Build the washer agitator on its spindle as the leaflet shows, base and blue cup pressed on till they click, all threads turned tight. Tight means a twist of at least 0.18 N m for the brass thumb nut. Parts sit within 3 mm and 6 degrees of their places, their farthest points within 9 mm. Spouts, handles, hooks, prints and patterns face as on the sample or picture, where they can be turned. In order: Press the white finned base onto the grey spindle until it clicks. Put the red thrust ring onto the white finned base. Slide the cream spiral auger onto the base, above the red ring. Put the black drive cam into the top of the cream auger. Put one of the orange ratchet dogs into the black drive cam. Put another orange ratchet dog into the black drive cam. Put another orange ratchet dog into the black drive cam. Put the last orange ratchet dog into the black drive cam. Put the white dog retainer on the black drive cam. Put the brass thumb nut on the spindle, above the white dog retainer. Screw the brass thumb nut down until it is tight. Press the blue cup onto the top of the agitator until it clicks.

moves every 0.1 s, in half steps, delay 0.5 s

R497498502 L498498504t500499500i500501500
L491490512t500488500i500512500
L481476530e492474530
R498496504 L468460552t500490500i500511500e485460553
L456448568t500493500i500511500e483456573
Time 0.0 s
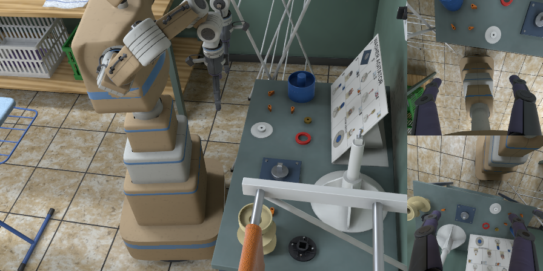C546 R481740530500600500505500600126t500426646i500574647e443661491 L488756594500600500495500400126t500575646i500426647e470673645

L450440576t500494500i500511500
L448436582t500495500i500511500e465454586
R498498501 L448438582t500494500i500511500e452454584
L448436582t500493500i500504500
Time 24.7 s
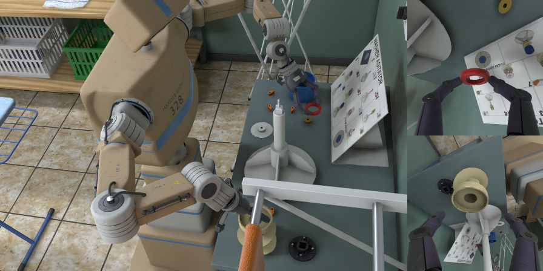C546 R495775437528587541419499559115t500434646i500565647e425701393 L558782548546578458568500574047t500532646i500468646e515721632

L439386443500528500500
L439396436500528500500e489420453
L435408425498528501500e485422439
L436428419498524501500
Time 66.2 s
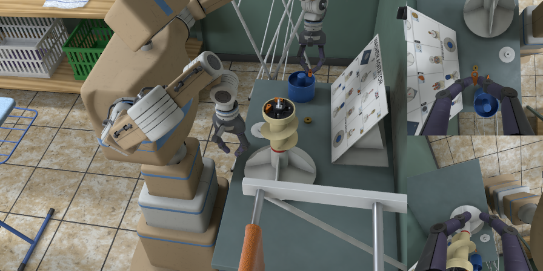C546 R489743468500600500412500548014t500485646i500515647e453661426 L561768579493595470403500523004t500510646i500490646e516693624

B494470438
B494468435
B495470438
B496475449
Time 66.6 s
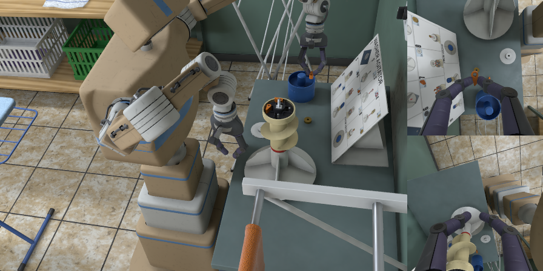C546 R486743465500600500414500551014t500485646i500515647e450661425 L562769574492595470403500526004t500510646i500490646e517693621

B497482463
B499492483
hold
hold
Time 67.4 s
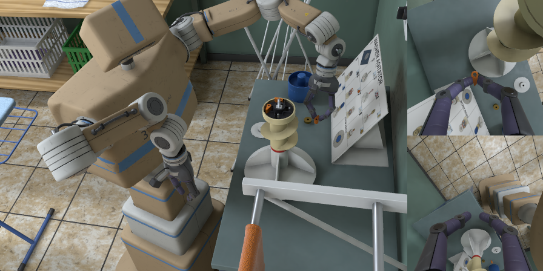C546 R457743434500600500430500571014t500485646i500515647e410661406 L558768520485595474413500550004t500510646i500490646e528693576

L482440497e485456495
L475422494e479444492
L471410489e475440489
L465410488e472440488
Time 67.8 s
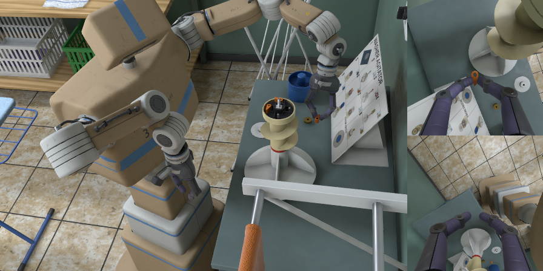C546 R457743435500600500430500571014t500485646i500515647e411661406 L559768521485595473413500550004t500510646i500490646e528693576

L451414485e472446496
L439426483e473454502
L427436478e474460506
L425452475e481472504
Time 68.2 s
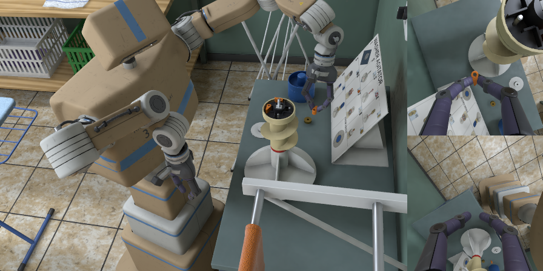C546 R457743435500600500430500571014t500485646i500515647e411661406 L555755520485595473413501550004t500510646i500490646e525685577

L441484479499500503500e495494503
L464514486
L484520493
hold
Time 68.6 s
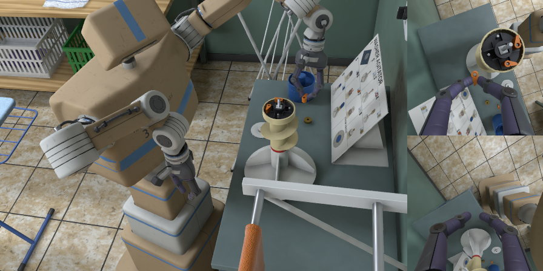C546 R457743435500600500430500571014t500485646i500515647e411661406 L545739516486595473413501550004t500510646i500490646e519674578

hold
hold
hold
L498502501
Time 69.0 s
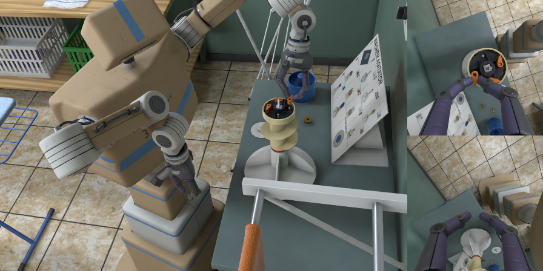C546 R457743435500600500430500571014t500485646i500515647e411661406 L535737512485595473413500550004t500510646i500490646e518671580

L499508503
L499510503
L498508501
L497508502
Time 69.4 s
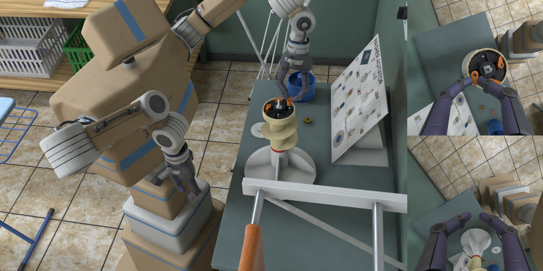C546 R457743435500600500430500571014t500485646i500515647e411661406 L535738512485595473413500550004t500510646i500490646e518672580

L496508500
L497508499
L498508501
hold
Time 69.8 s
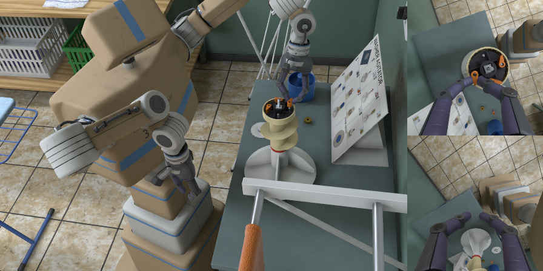C546 R457743435500600500430500571014t500485646i500515647e411661406 L536740512484595473413500550004t500510646i500490646e519673580

hold
hold
L497502502
L498504501t500494498i500508497
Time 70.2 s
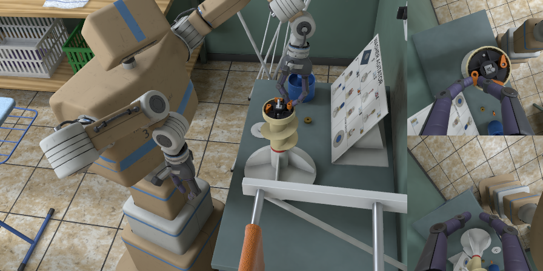C546 R457743435500600500430500571014t500485646i500515647e411661406 L535742512484595473413500550004t500510646i500490646e519674581

L497504499t500498499i500503499
Lt500501500i500499500
Lt500503500i500497500
L497498502t500503500i500497500
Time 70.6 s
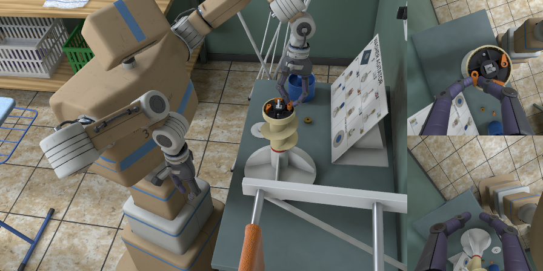C546 R457743435500600500430500571014t500485646i500515647e411661406 L536742512485595473413500550004t500510646i500490646e520675581

Li500497500
hold
hold
Li500497501
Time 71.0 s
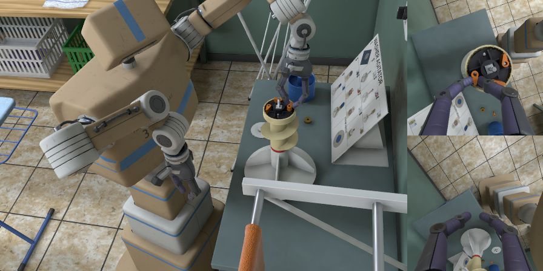C546 R457743435500600500430500571014t500485646i500515647e411661406 L536743512485595473413500550006t500512646i500489646e520675581

hold
hold
Li500497501
hold
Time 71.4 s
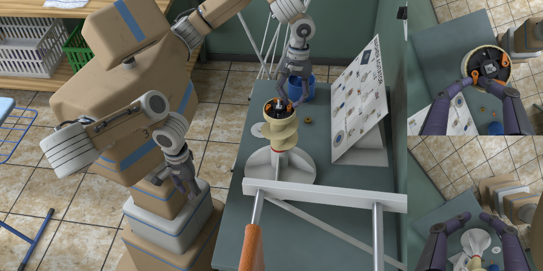C546 R457743435500600500430500571014t500485646i500515647e411661406 L535743512484595473413500550010t500514646i500488646e520675581

Li500496501
L498482501
L498456501
L499452522502496499500t500504500i500494500
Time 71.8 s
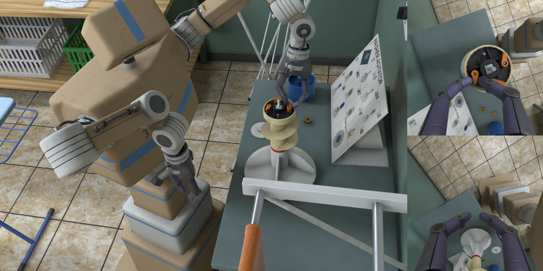C546 R457743435500600500430500571014t500485646i500515647e411661406 L535743512484595473413500550010t500514646i500487646e520675581

L502478559507486496500t500505500i500497500
L505518592511480496500e493506562
L509554606513482495500e499524573
L506578605515486494500e504538570
L500590598517490493500e505544560
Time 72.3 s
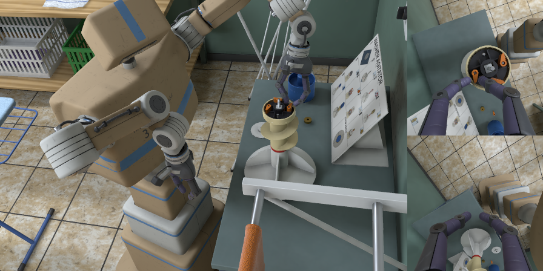C546 R457743435500600500430500571014t500485646i500515647e411661406 L536740513484595473413500550014t500514646i500484647e519673581

L495594589517496493500e504544546
L493600583518500494500
L501600581516500495500
L509602583511500496500
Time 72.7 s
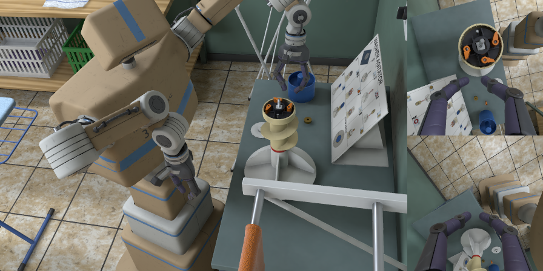C546 R457743435500600500430500571014t500485646i500515647e411661406 L537742529490597477408500540021t500519646i500481647e517674593

L516598586507498496500
L520598588505498497500
L521596587505498497500
L522596585505498497500e490568534
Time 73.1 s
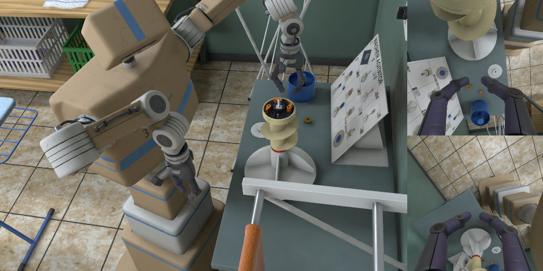C546 R457743435500600500430500571014t500485646i500515647e411661406 L537762548495599488407500536021t500519646i500481647e518684604

L523598582505496497500e489570529
Re501502502 L521602578505496497500e489562520
L516592563504496495500e497550506
L510576541504496495500e502536496
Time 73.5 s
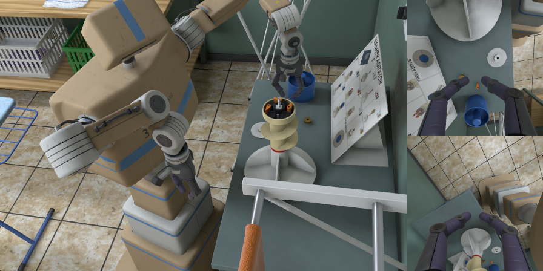C546 R457743435500600500430500571014t500485646i500515647e411661406 L540784566497600494406499535022t500519646i500481647e517697614

L505550520
L502520503
L499502498501500497500
hold
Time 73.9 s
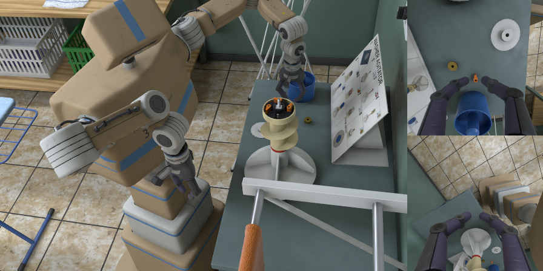C546 R457743435500600500430500571014t500485646i500515647e411662406 L545806584498600497406499533022t500519646i500481647e514710620

L497496499
L499500498
L499508498
L498516497
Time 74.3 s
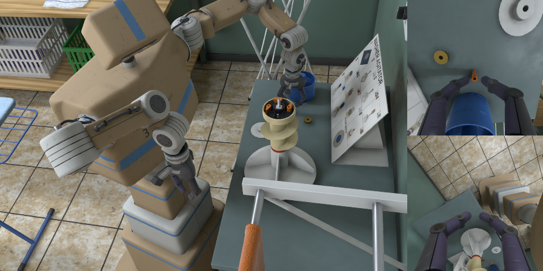C546 R457743435500600500430500571014t500485646i500515647e411661406 L547817590499600499405499531022t500519646i500481647e515715619

L499520498
L497520499
L497516499
L497512499t500495500i500505500
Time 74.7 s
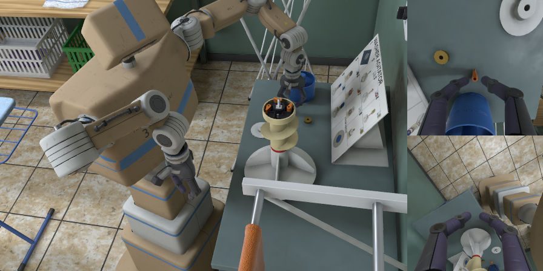C546 R457743435500600500430500571014t500485646i500515647e411661406 L547818589500600500405500531022t500519646i500481647e515716619

L497506499
L497502499t500495500i500506500
Lt500495500i500506500
Lt500495500i500506500
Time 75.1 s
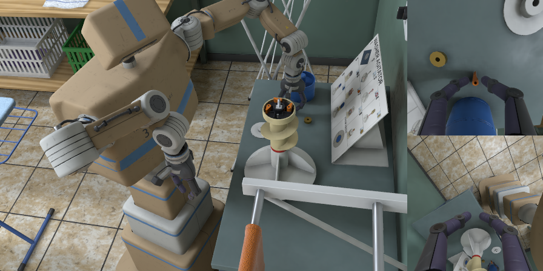C546 R457743435500600500430500571014t500485646i500515647e411661406 L547822589500600500405500531022t500519646i500481647e516717618

Lt500495500i500506500
Lt500499500i500503499
Lt500496498i500508496
Lt500494496i500511494
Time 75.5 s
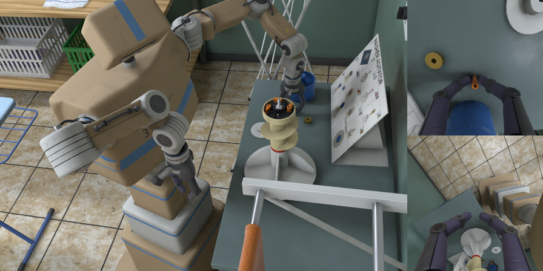C546 R457743435500600500430500571014t500485646i500515647e411661406 L547825589500600500405500531012t500515646i500486647e517718617

Li500510495
Lt500492497i500511496
L498496497
Li500511496
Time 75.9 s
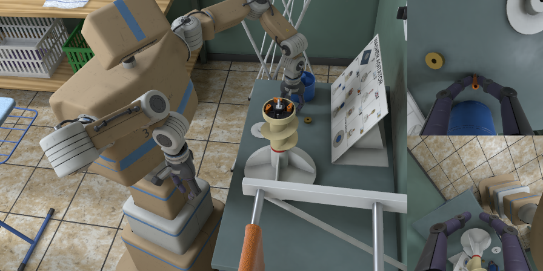C546 R457743435500600500430500571014t500485646i500515647e411661406 L547825589500600500405500531005t500511647i500489648e517718617

Li500512495
hold
hold
L497478499500506500500
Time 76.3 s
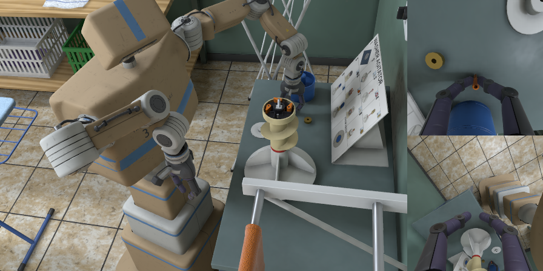C546 R457743435500600500430500571014t500485646i500515647e411661406 L547825589500600500405500531004t500511645i500491646e517718617

L499458498500512500500
L502446492500528500500
L507442484502544499500
L512436472502556499500
L515432466500558500500
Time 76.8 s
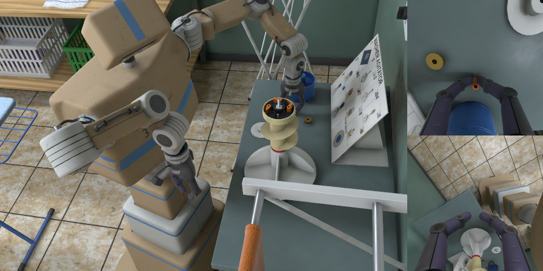C546 R457743435500600500430500571014t500485646i500515647e411661406 L547825589500600500405500531004t500511646i500490647e517718617

L518430459501558502500
L522428455500556500500
L524426451500558500500
L523426449500558500500
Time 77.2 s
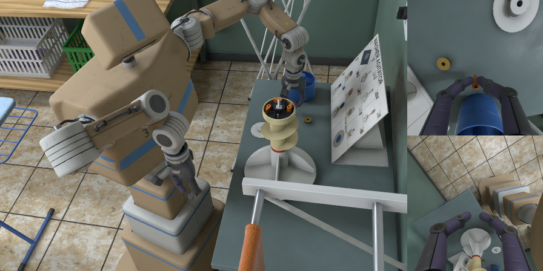C546 R457743435500600500430500571014t500485646i500515647e411661406 L548815587500600500413500549004t500511646i500490647e516715618

L520430447501558502500e523454449
L517434446502558499500e520446444
L513438448502558499500
L508446451500556500500
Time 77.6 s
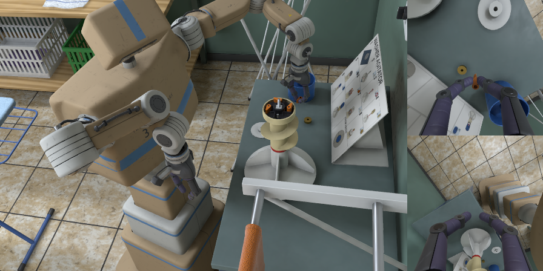C546 R457743435500600500430500571014t500485646i500515647e411661406 L552801579500600500440500580004t500511646i500490647e518710615

L506450450500558500500
L504452451500558500500e506456448
L501454451500558500500e504454447
L499454452500558500500
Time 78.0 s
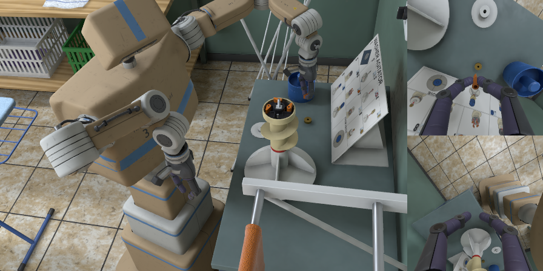C546 R457743435500600500430500571014t500485646i500515647e411661406 L557787568500600500479500598004t500511646i500490647e523701605

L497458451500558500500
L498460453500558500500
L498462453500558500500
L495464452500558500500
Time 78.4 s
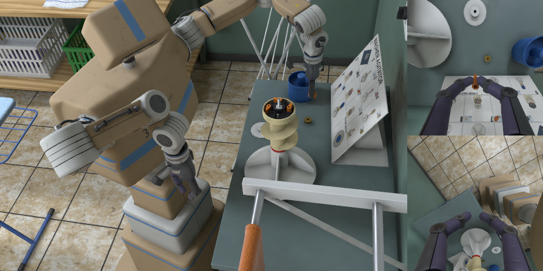C546 R457743435500600500430500571014t500485646i500515647e411661406 L559777558500600500519500598004t500511646i500490647e524693596

L493464453500558500500
L493464453500558500500
L491466454500558500500
L491466454499558498500e487474450
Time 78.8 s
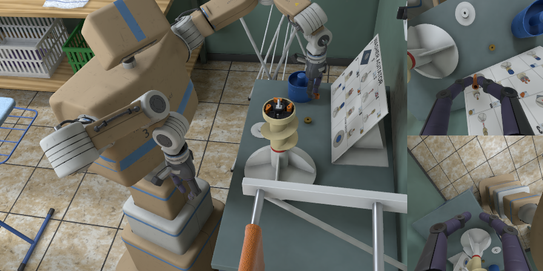C546 R457743435500600500430500571014t500485646i500515647e411661406 L560769548500600500558500582004t500511646i500490647e525686587

L491468454499558498500
L491468457500558500500
L490468455500558500500
L488470456500558500500
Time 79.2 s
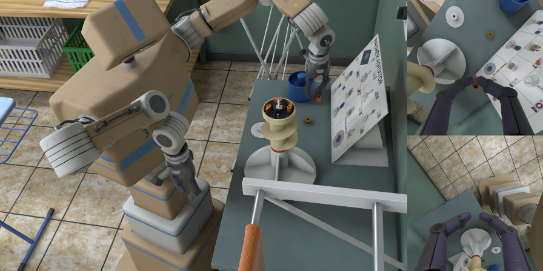C546 R457743435500600500430500571014t500485646i500515647e411661406 L559762539500600500586500551004t500511646i500490647e524681578

L486470457500558500500
L487468459500558500500
L486468460500558500500
L481470460500558500500
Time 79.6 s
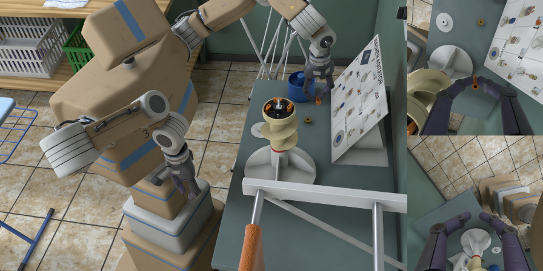C546 R457743435500600500430500571014t500485646i500515647e411661406 L558756529500600500599500512004t500511646i500490647e521676568

L480472463499558498500
L479470464497560499500
L477470465498560501500
L474472467500558500500e478494462
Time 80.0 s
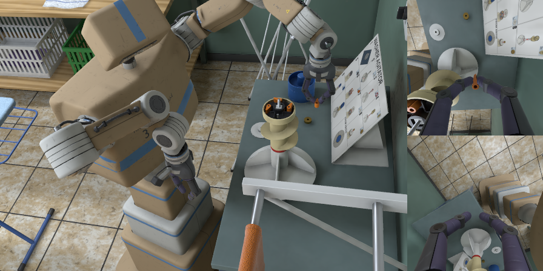C546 R457743435500600500430500571014t500485646i500515647e411661406 L556750520500600501596500471004t500511646i500490647e517672559

L468474470500556500500e480494470
L463474473500558500500
L456474480500558500500
L446478488500558500500
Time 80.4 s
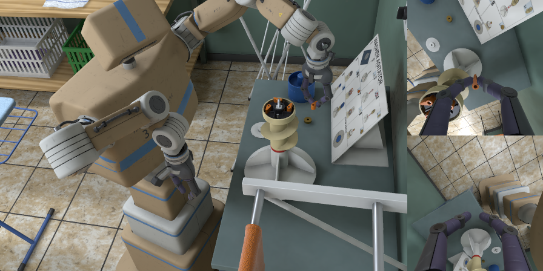C546 R457743435500600500430500571014t500485646i500515647e411661406 L553744511501600500575500434004t500511646i500490647e512669552

L440482493498558501500e486478515
L436486498498558501500e495484519
L443492501500558500500e497488518
R499498503 L451498503500558500500
